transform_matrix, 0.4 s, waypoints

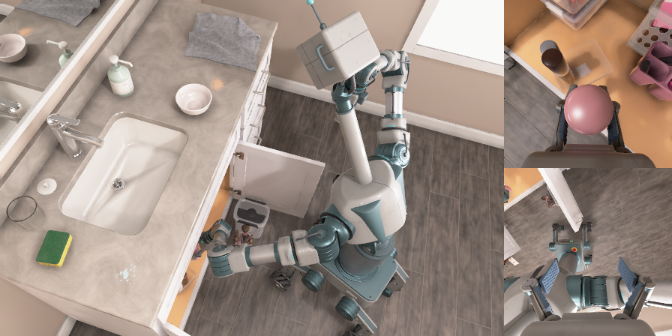R 353 -185 946, 0 0 -100, 0 -100 0, 96. L 583 433 316, 31 56 -77, 86 -50 -2, 36. Base. Camera 70 776 2046, 30 -43 -85, -76 -64 6
right matrix: 1.000 -0.001 0.003 0.353 -0.001 -1.000 0.000 -0.185 0.003 0.000 -1.000 0.946; gripper: 0.096
left matrix: 0.395 0.864 0.313 0.583 0.656 -0.504 0.562 0.433 0.643 -0.017 -0.765 0.316; gripper: 0.036
base: 0.000 0.000 0.000

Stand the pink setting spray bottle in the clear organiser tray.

right matrix: 1.000 -0.001 0.003 0.353 -0.001 -1.000 -0.002 -0.185 0.003 0.002 -1.000 0.946
left matrix: 0.474 0.793 0.383 0.630 0.602 -0.610 0.516 0.506 0.643 -0.014 -0.766 0.304; gripper: 0.026
